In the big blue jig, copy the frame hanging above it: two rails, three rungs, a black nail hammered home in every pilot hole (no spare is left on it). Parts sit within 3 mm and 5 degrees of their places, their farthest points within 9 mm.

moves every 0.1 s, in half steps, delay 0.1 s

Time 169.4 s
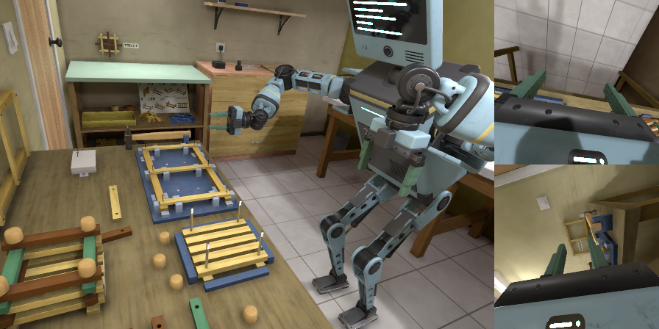C527 R469604539408499460499600499041e549568623 L580579399500600500541500409110e651546380

R467538484
R456548480
R451548476499500498500
R449540477e474518450
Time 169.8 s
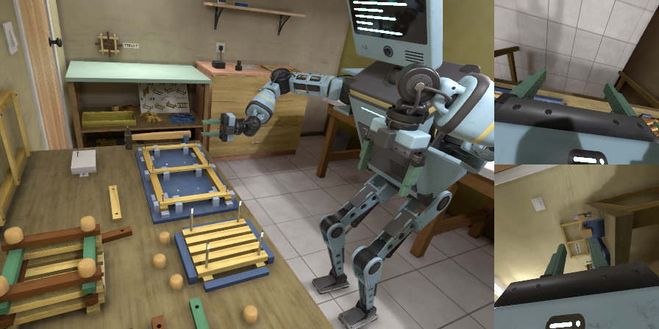C527 R460613535409499459500600498041e544573614 L580579399500600500541500409110e651546380

R457524481e480510458
R465508486e486506466
R472500488
R479502491
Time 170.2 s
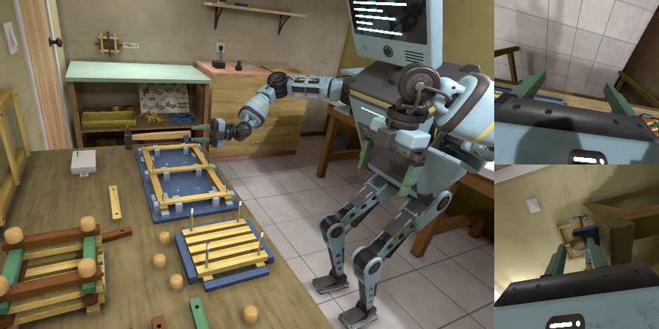C527 R452616531409499459500600498041e540575607 L580579399500600500541500409110e651546380

R488502494
hold
hold
hold
R500500500500500500460
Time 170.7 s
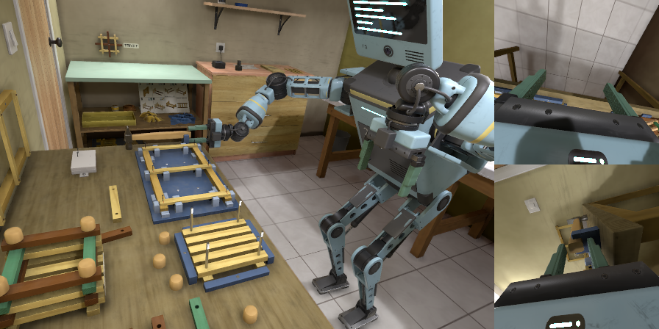C527 R450616531409499460500600498041e540575605 L580579399500600500541500409110e651546380

hold
hold
hold
R508500504
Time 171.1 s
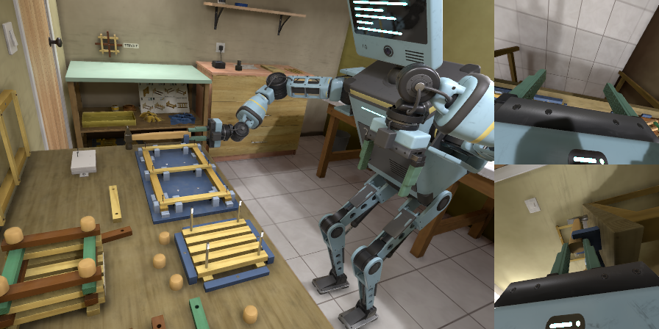C527 R450616531409499460500600498025e540575605 L580579399500600500541500409110e651546380

R520500510
R530500515
R537500518
R540500518
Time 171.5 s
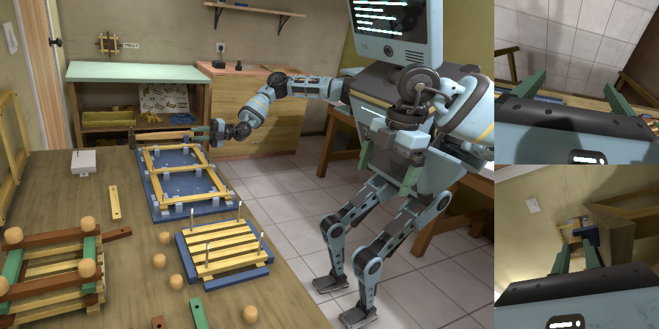C527 R455616533409499460500600498025e542575611 L580579399500600500541500409110e651546380

R540500518e513492528
R539500516
R534500513
R523498511
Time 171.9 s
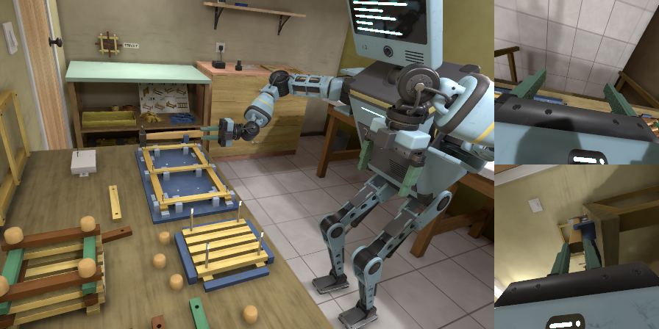C527 R464616537409499460500600498025e545574616 L580579399500600500541500409110e651546380

hold
hold
R499500498
hold
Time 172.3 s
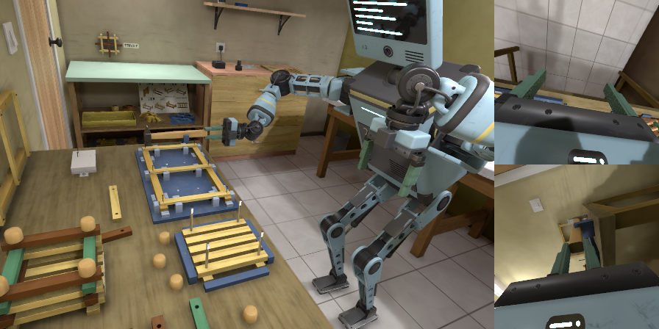C527 R466616538409499460500600498025e545574618 L580579399500600500541500409110e651546380

hold
R500500500500500500511
hold
hold
hold
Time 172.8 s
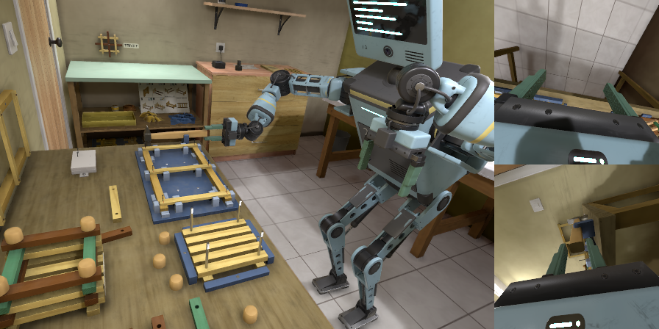C527 R466616538409499460500600498036e545574617 L580579399500600500541500409110e651546380

R499500498
R489500495
R477500489
R467502484
R458502483e482500468
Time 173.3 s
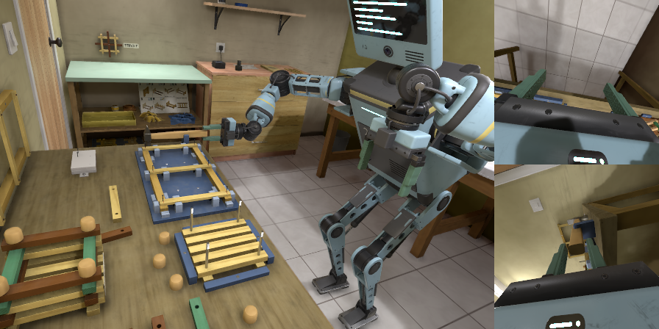C527 R463616536409499460500600498036e544574614 L580579399500600500541500409110e651546380

R456500480e482500464
R457498481e483502463
R465500486
R476502490
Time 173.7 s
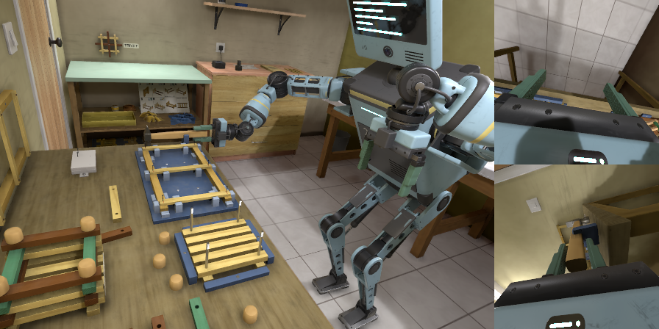C527 R453615532409499460500600498036e540574607 L580579399500600500541500409110e651546380

R488502494
hold
R500500500
hold
hold
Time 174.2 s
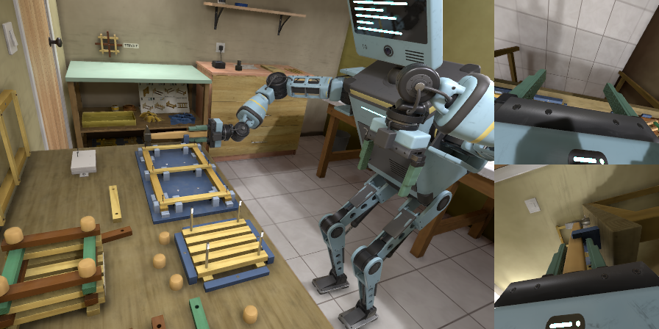C527 R451616531409499460500600498036e540575606 L580579399500600500541500409110e651546380

R500500500500500500464
hold
hold
hold
R501492502
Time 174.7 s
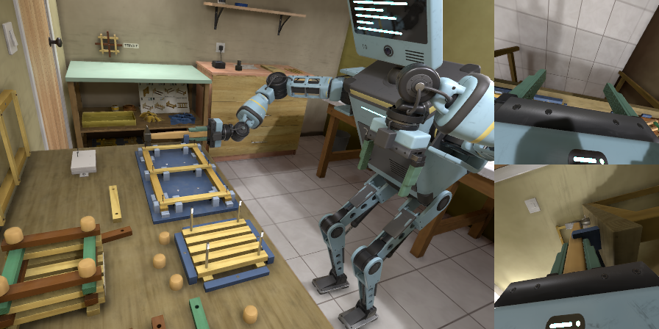C527 R451616531409499460500600498026e540575606 L580579399500600500541500409110e651546380

R503478500498500504500
R506456501497500507500
R508430504494500512500
R522416504493500515500e510472527
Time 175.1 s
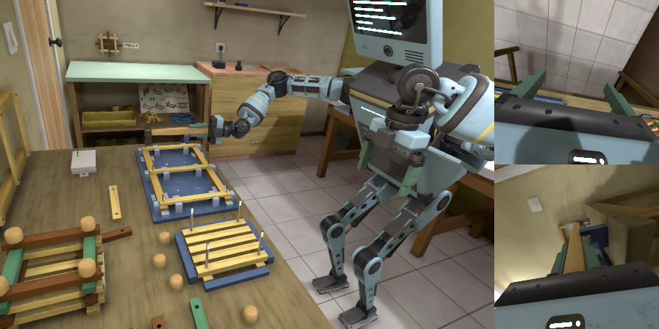C527 R452608531409497460498600497026e541572609 L580579399500600500541500409110e651546380

R543412501493500517500e513472532
R565420498494500516500e518480539
R581436496493500515500e520484538
R590446495493500515500
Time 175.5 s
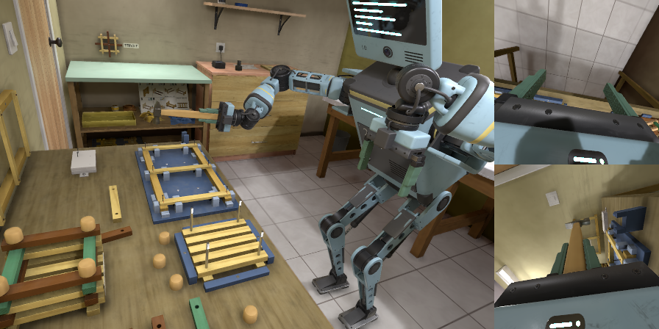C527 R465592531409487460489599493026e545567617 L580579399500600500541500409110e651547380

R591446494493500515500
R591450494494500512500
R593450492495500513500
R586452493495500513500e509494516
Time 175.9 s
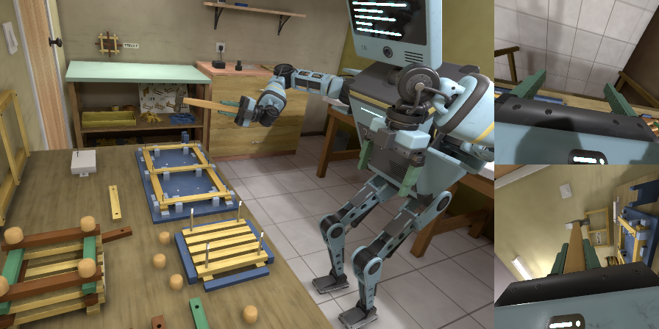C527 R485582530410478462481598490026e548566623 L580579399500600500541500409110e651546380

R576458492495498511500e506492508
R560466494495498511500e502494503
R542476497e501498502
R525486497e500502500
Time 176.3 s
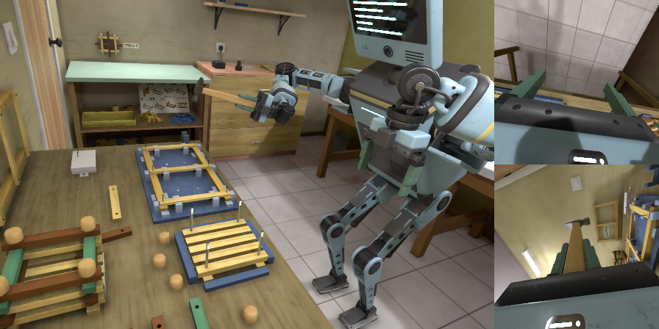C527 R498575530412473462476596488026e549565624 L580579399500600500541500409110e651546380

R510492497498500504500
hold
R500496500
hold
R500496500498500504500
